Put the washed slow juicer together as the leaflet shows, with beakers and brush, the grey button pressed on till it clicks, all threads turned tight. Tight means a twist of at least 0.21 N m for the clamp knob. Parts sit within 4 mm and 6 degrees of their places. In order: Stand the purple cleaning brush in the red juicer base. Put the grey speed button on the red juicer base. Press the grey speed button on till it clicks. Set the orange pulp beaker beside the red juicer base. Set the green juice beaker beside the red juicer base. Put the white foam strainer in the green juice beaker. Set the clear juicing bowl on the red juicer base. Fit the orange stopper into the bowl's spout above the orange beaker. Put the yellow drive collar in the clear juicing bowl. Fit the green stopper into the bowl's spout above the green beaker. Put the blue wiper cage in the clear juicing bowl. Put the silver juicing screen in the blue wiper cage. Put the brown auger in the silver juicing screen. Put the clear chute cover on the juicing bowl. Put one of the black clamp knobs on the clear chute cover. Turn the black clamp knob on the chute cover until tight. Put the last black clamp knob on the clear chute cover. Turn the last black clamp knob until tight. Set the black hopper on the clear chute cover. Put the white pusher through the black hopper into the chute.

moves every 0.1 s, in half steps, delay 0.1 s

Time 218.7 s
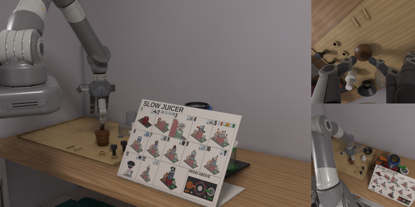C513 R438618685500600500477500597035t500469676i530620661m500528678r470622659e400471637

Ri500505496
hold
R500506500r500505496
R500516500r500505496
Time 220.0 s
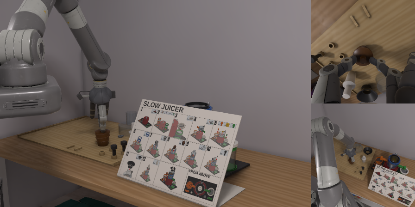C513 R438626685500600500477500597034t500470676i530625657m500528678r470623658e402476640

hold
Rt500512500m500488500
Rt500505498i500499501m500492497r500501499
Rt500513494i500495504m500480490r500498502
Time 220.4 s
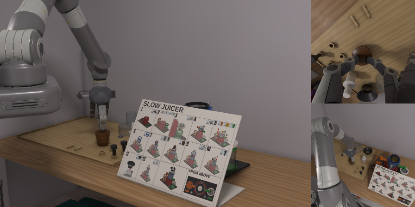C513 R438625685500600500477500597018t500477677i530625657m500519679r470623659e402476640

Rt500521489i500493506m500469483r500494505
Rt500520490i500493506r500491507
Rt500522491i500492506m500469485r500491507
Ri500492506r500494505
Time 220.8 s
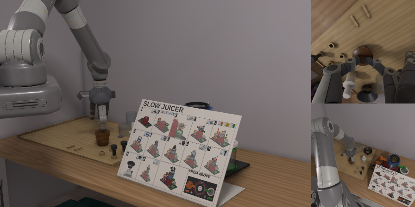C513 R438626685500600500477500597013t500479675i530617664m500516676r470612668e402476640

Ri500492506r500497502
Ri500492505
Ri500493505r500498501
R500500498r500497502
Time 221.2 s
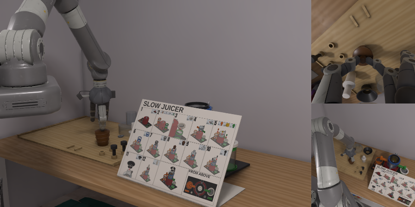C513 R438626685500600500477500597013t500480675i530607671m500516676r470608670e402476640

R498490498i500496502r500497502
R500474498i500501499r500496502e488484491
R507450497r500498501
R518430492i500498501
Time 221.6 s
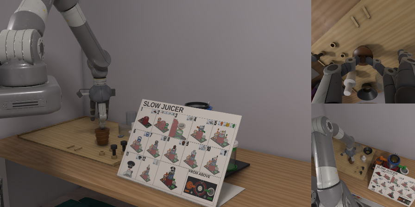C513 R438620685500600500477500597012t500480675i530606671m500516677r470604673e400472638

R543418479r500497501
R569416466
R585424457
R594434453i500498501r500496502e535468462
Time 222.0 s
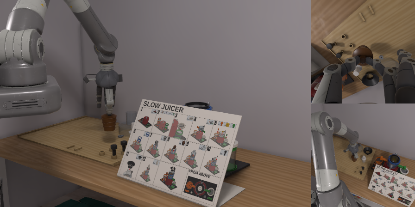C513 R451603678500600501477499597012t500480675i530602673m500516677r470601674e406462628

R596440451r500495502
R597442449
R597442449i500498501r500496502
R599442450
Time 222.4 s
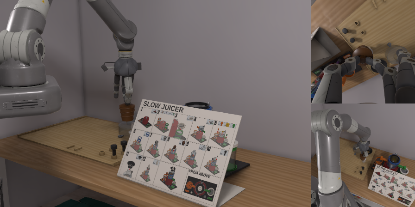C513 R473590667500600501477499597012t500480675i530601674m500516677r470596676e414456620

R598442452
R596444451e535494479
R597444449
R597442449
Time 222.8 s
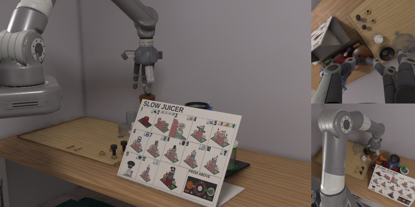C513 R494577656500600500477500597012t500480675i530600675m500516677r470595677e423454614

R597442449
R596444451
R596446451
R594448451e545516489
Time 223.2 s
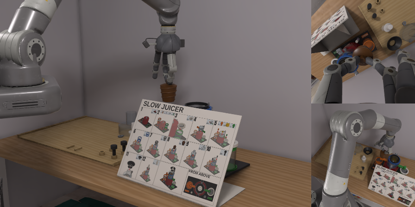C513 R519564644500600500477500597012t500480675i530600675m500516677r470595677e433455610

R588458453
R578474460
R562498468
R546520477
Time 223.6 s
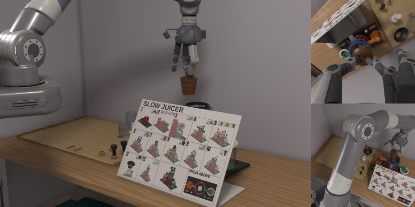C513 R533560636499600500477500597012t500480675i530600675m500516677r470595677e444460608

R525544489
R509560496
R500558500
R498548500
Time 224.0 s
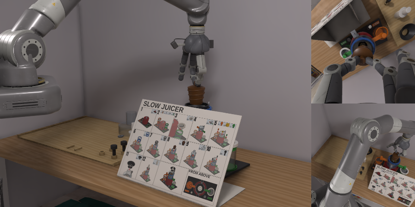C513 R537571635499600500477500597012t500480675i530600675m500516677r470595677e449465609

R498536500e503512513
R498528500
R500516500
hold
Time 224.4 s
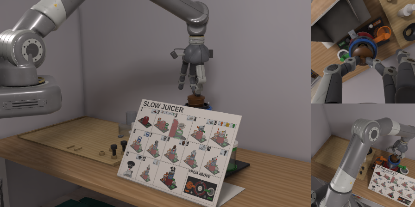C513 R537578635500600500477500597012t500480675i530600675m500516677r470595677e450468611

hold
R498498500
hold
hold
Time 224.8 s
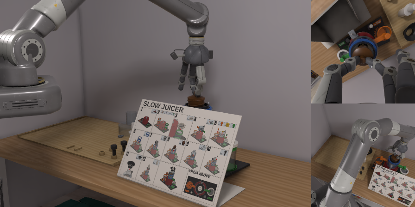C513 R536578635500600500477500597012t500480675i530600675m500516677r470595677e450468611

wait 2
R500502500
R502506500
R500508500
R500508500
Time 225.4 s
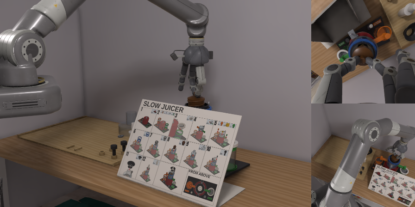C513 R537579635500600500477500597012t500480675i530600675m500516677r470595677e450468612

R498508500
R500508500
R500510498
R500508498
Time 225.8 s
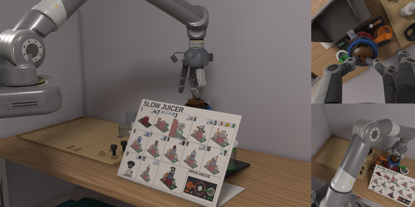C513 R537581635500600500477500597012t500480675i530600675m500516677r470595677e451469612

R498508500
R500508500
R500508500
R500508500
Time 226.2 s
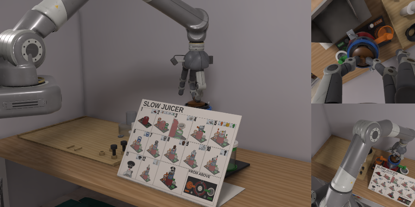C513 R537584635500600500477500597012t500480675i530600675m500516677r470595677e452470612

R498508500
R498508500
R500508500
R500508500
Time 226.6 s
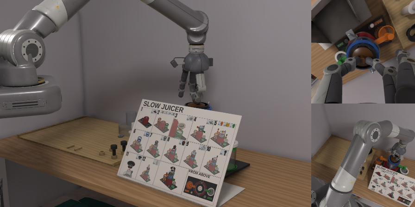C513 R537586635500600500477500597012t500480675i530600675m500516677r470595677e452471613

R500508500
R500508500
hold
R500500500
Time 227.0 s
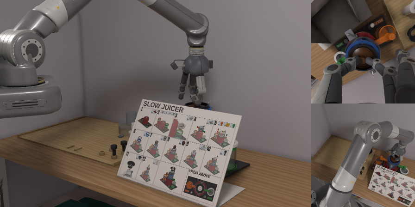C513 R537588635500600500477500597012t500480675i530600675m500516677r470595677e453472613

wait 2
R498502500t500511496m500484494
Rt500499500m500499500
Rt500498500m500501500
Rt500497500m500503500
R500502498t500497500m500504500
Rt500496500i500507496m500507501r500509496
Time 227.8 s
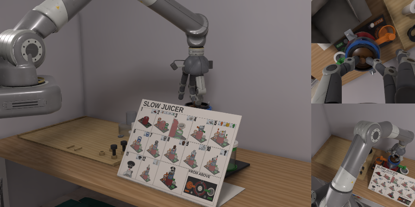C513 R537588635500600500477500597018t500476675i530600675m500518677r470595677e453472613

Ri500515491m500508501r500517491
Ri500515490m500509501r500521487
Ri500513491m500509502r500518487
Rt500499500m500505501r500512491
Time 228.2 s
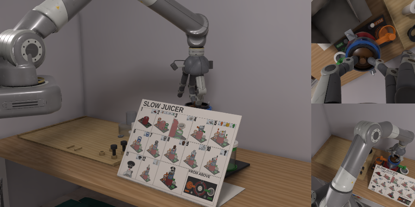C513 R537588635500600500477500597030t500473676i530613667m500527678r470615665e453472613

Ri500507494m500500501r500509492
Ri500505496m500497500r500506495
Ri500505496
hold
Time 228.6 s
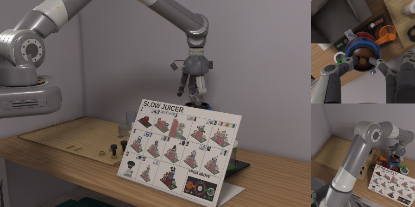C513 R537588635500600500477500597030t500473676i530619662m500526678r470624657e453472613

Ri500505496
R500494500i500504496
R500486500
R498482500
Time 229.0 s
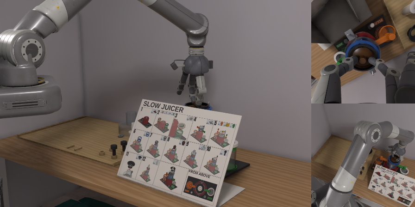C513 R537587635500600500477500597030t500473676i530623658m500526678r470624657e452471613

R498482498
R500488498
hold
hold
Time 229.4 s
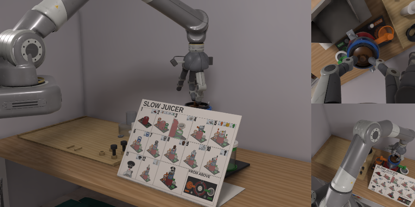C513 R537584634500600500477500597029t500473676i530624657m500526678r470624657e452470612

hold
Rt500496501i500499501m500503501r500499501
Rt500481506i500491508m500519505r500491508
Rt500458506i500479515m500536505r500479515
Rt500442500i500472518m500553500r500474517
Rt500454496i500474514m500548495r500479512
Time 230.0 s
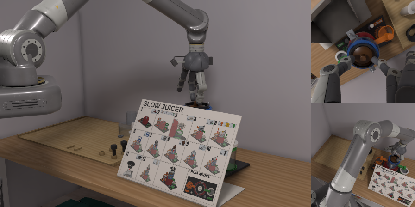C513 R537584634500600500477500597078t500448682i530611667m500550684r470612667e452470612

Rt500469493r500484507
Rr500490504
Rt500492497
Rt500496499r500498501
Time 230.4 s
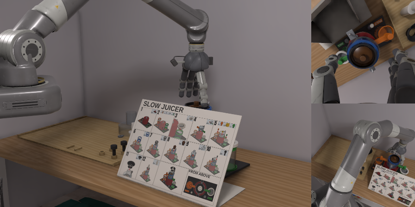C513 R537584634500600500477500597152t500411677i530591678m500589678r470592677e452470612

R500492502t500506500i500491501m500492500r500490501
R498482502t500512500i500487500m500488500r500487500
R489472512i500488500m500489500r500488500
R477468532t500509499i500490499m500489499r500490499
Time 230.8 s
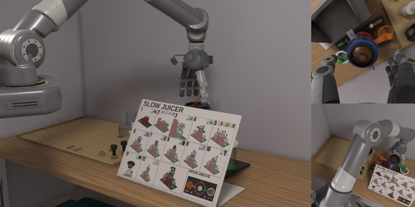C513 R536582635500600500477500597139t500417677i530580679m500580679r470580679e450468612

R459476557t500507500i500489500m500489500r500489500e467492521
R442496580t500506500i500488500m500489500r500488500e460498534
R432516596t500507499i500488500m500488500r500488500e461506541
R429528599t500507499i500488500m500489500r500488500e462512543
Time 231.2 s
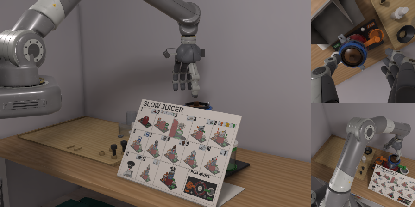C513 R526578649500600500477500597119t500425677i530567678m500567678r470567678e442467618

R429534599t500508499i500488500m500489500r500488500e464518543
R428534599500502500500t500509500i500488500m500488500r500488500e464522543
R427536601t500509500i500489500m500489500r500490500e464526543
R427534601t500510500i500495500m500495500r500495500e466530544
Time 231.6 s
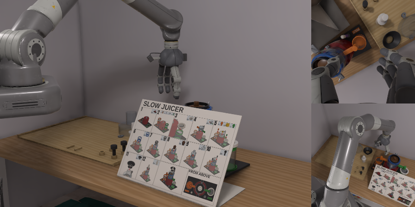C513 R508587674500600500478500598093t500435676i530551678m500552678r470551678e434472628

R428536599t500511500i500496500m500496500r500497500e466534544
R429534599t500511500r500498500e466540544
R429534599t500501500
R428534599502502500500t500508500i500494500m500494500r500494500
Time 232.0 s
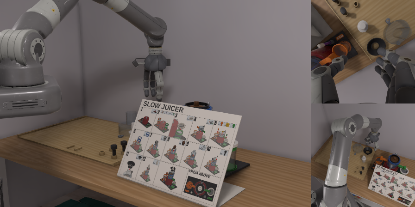C513 R494593693500600499478501598080t500445676i530548678m500548678r470548678e427481638

R429534599t500505500i500499500m500499500r500499500
R429534599t500505500i500501500
R433536594m500502500r500502500
R439538585e478570534
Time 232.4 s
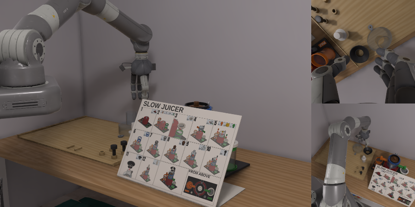C513 R478601716500600499479500598074t500449676i530547678m500546678r470546678e422495646

R453538568
R468538544
R485534523
R494530509
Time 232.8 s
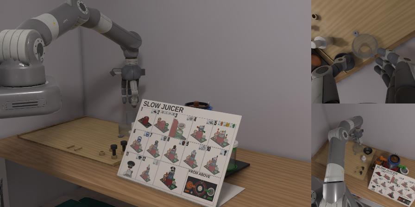C513 R469611729500600499479501598074t500450676i530548678m500547678r470547678e420507651

R497522503
R500512500
hold
hold
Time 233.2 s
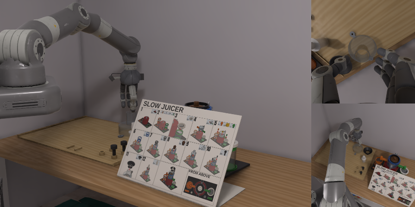C513 R468614729500600500479500598074t500450676i530548678m500547678r470547678e420509651

hold
hold
R500512498
R500524498
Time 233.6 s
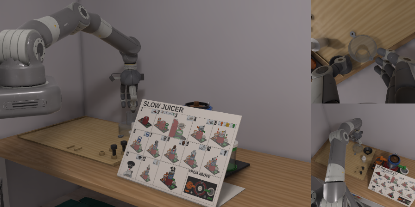C513 R468615729500600500479500598074t500450676i530548678m500547678r470547678e420509651

R500538498
R500544498
R500538498
R500524498
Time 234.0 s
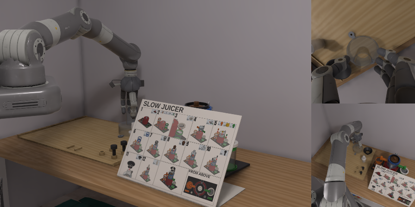C513 R468624729499600500479500598074t500450676i530548678m500547678r470547678e421515652

R500510500
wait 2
R500500498
Rt500504500i500496500m500496500r500496500
Rt500512500i500488500m500488500r500488500
Rt500512500i500488500m500488500r500488500
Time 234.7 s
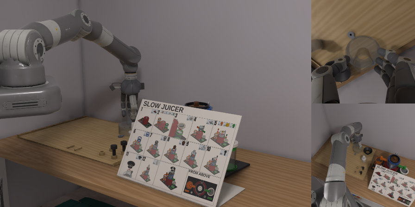C513 R469625729500600500479500598071t500451676i530546678m500546678r470546678e421515652

Rt500512500i500488500m500488500r500488500
Rt500512500i500488500m500488500r500488500
Rt500512500i500488500m500499500r500488500
Rt500500499i500488500r500488500
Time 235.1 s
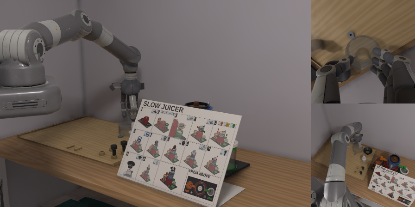C513 R469625729500600500479500598049t500463677i530531678m500535679r470530678e421515652

Ri500488500m500500499r500487500
Rt500506498i500499499m500493498r500499499
Rt500518496i500498498m500489498r500498498
Rt500527492i500496496m500486497r500496496
